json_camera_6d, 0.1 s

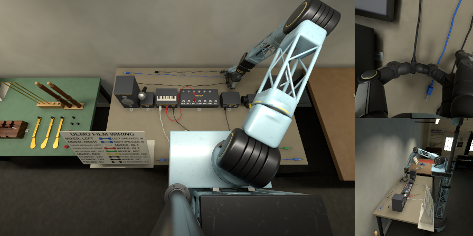R 396 -278 1259, -17 29 94, -13 -96 27, 6, tips 0 -17 157, 30 101 174, 0 12 160, -30 105 172. Base. Head 0 69. Camera 1113, 0 -36 -93
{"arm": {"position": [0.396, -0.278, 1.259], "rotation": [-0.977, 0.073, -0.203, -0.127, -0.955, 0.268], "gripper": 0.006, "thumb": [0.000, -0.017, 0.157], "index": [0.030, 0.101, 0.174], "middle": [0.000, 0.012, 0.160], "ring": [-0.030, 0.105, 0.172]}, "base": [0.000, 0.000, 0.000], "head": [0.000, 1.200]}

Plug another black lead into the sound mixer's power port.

{"arm": {"position": [0.450, -0.278, 1.259], "rotation": [-0.983, 0.020, -0.184, -0.062, -0.972, 0.226], "gripper": 0.000, "thumb": [0.000, -0.011, 0.153], "index": [0.030, 0.102, 0.173], "middle": [0.000, -0.001, 0.152], "ring": [-0.030, 0.107, 0.171]}, "base": [0.000, 0.000, 0.000], "head": [0.000, 1.198]}
